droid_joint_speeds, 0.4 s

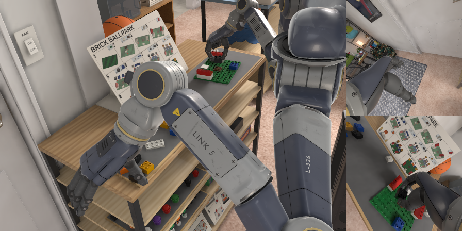R joints 78 24 -21 94 42 -95 -53, 364 -491 101, 0 0 -100, 99 14 0, 26, tips 15 25 124, 24 66 125, 6 67 125, -10 42 56, -22 42 51. L joints 85 71 -61 119 53 -102 49, 401 410 296, 0 0 -100, -82 -57 0, 96, tips 15 12 123, 21 -106 124, 4 -106 125, -13 -107 122, -28 -104 102. Torso joints 687. Base. Camera 144 747 755, 27 -75 -60, -96 -28 -9

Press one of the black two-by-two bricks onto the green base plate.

[0.24, 0.12, 0.26, -0.28, -0.12, 0.16, 0.03, 0.88, 0.000, 0.000, 0.000, 0.000, 0.000, 0.000, 0.000, 0.000, 0.000, 0.000, 0.000, 0.000, 0.000, 0.000, 0.000, 0.00, 0.00, 0.00, 0.00, 0.00, 0.00, 0.00, 0.00, 0.000, 0.000, 0.000, 0.000, 0.000, 0.000, 0.000, 0.000, 0.000, 0.000, 0.000, 0.000, 0.000, 0.000, 0.000, 0.000, 0.000, 0.000, 0.000]
